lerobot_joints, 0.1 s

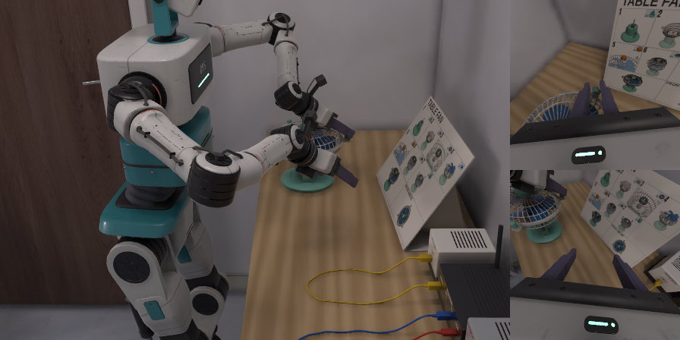R joints 78 44 -95 118 -127 37 30, 476 3 187, 40 63 -66, 85 -53 0, 90. L joints 90 49 -117 127 -150 99 126, 485 322 173, 61 50 -62, 64 -77 0, 24. Torso joints 391. Base. Camera 554 -1385 917, -18 87 -45, 98 18 -5
{"right_j1.pos": 77.7, "right_j2.pos": 44.2, "right_j3.pos": -95.1, "right_j4.pos": 118.3, "right_j5.pos": -126.5, "right_j6.pos": 37.2, "right_j7.pos": 29.9, "right_grip.pos": 70, "left_j1.pos": 89.8, "left_j2.pos": 49.1, "left_j3.pos": -116.6, "left_j4.pos": 126.8, "left_j5.pos": -150.2, "left_j6.pos": 98.7, "left_j7.pos": 125.6, "left_grip.pos": 19, "t1.pos": 391.3, "forward.pos": 0.0, "left.pos": 0.0, "turn_left.pos": 0.0}

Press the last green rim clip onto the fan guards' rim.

{"right_j1.pos": 77.7, "right_j2.pos": 44.2, "right_j3.pos": -95.1, "right_j4.pos": 118.3, "right_j5.pos": -126.6, "right_j6.pos": 37.2, "right_j7.pos": 29.9, "right_grip.pos": 70, "left_j1.pos": 90.0, "left_j2.pos": 48.9, "left_j3.pos": -116.1, "left_j4.pos": 127.3, "left_j5.pos": -149.5, "left_j6.pos": 99.3, "left_j7.pos": 125.7, "left_grip.pos": 23, "t1.pos": 391.4, "forward.pos": 0.0, "left.pos": 0.0, "turn_left.pos": 0.0}
